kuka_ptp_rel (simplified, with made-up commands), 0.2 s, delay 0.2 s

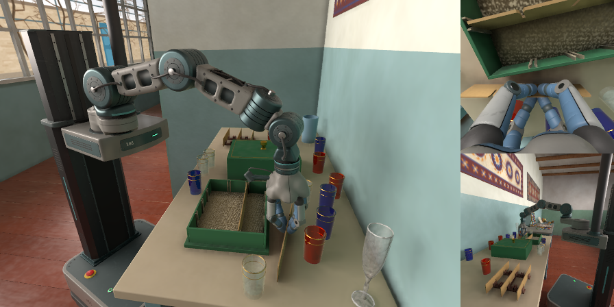R joints 23 -32 71 52 -1 53 -49, 742 28 44, 7 2 -100, 51 86 5, 8, tips 0 -13 158, 14 0 157, 0 14 158, -14 0 158. Torso joints 564. Base. Camera 933 -508 481, -52 76 -39, 83 56 -2

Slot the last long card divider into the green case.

GRIP(0.0)
SET_thumb({thumb_x 0.0, thumb_y 8.7, thumb_z -4.6})
SET_index({index_x -12.2, index_y 0.0, index_z -6.6})
SET_middle({middle_x 0.0, middle_y -13.1, middle_z -7.5})
SET_ring({ring_x 13.7, ring_y 0.0, ring_z -7.5})
